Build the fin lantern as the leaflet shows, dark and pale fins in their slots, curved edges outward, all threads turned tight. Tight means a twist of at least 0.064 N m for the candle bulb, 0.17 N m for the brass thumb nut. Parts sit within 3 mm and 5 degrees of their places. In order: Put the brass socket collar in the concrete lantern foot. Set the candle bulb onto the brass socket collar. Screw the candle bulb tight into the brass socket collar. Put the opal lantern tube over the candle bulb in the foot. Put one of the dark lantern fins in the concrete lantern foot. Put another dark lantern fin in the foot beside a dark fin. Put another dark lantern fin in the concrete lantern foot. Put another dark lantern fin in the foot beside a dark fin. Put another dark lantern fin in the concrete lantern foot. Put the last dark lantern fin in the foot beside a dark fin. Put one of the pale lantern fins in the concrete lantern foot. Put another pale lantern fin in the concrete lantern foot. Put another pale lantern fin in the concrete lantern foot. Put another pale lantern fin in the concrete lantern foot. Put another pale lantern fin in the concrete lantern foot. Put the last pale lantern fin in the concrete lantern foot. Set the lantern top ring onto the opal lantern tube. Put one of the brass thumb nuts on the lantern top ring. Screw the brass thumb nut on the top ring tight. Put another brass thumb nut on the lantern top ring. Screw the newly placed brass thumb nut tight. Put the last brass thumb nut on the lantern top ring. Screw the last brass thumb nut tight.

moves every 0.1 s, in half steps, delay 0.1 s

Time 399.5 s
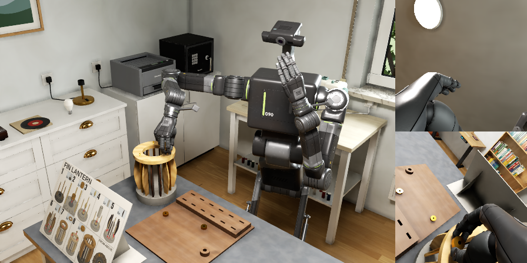C527 R466703615500600500455500411015t515530624i524559625m506562626r490543556l478542551e464660715 L578610608466448578521576561096t515512623i521394624m504394625r487393622l472396602e620727600

R497502499500608500500e470468413 Le501500502
R498502501501610502500
R498500501501610502500
R499502503503598501500
R499500503503578501500t500511497i499496499m500494498
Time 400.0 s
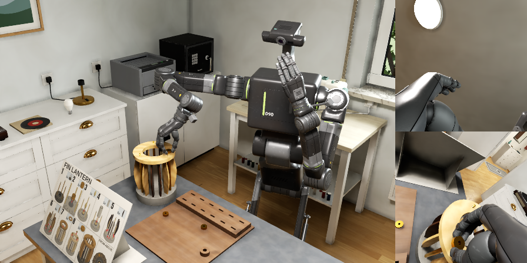C527 R466703615500600499401500483015t515529625i525559625m506561625r490543556l478542551e458652694 L578610608466447578521576561096t515512623i521394624m504394625r487393622l472396602e620727600

R501500502503546501500t500504499i500499500m500498500
Rt500499500i500501500m500501500
R501500502500504500500i500502500m500502500
Rt500499500i500503500m500502500
Rt500499500i500503500m500503500
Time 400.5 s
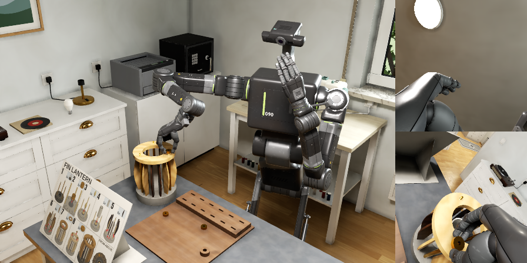C527 R465703616499600500401499511020t515527625i525560625m506563625r490543556l478542551e457650683 L578610608466448578521576561096t515512623i521394624m504394625r487393622l472396602e620727600

Rt500496500i500507500m500506500r500499501l500499501
Rt500494499i500508500m500507500r500499502l500500503
Ri499507500r500498506l500499503
Rt500499500r500499504l501498506
R504498501500494500500t500502500l501499504
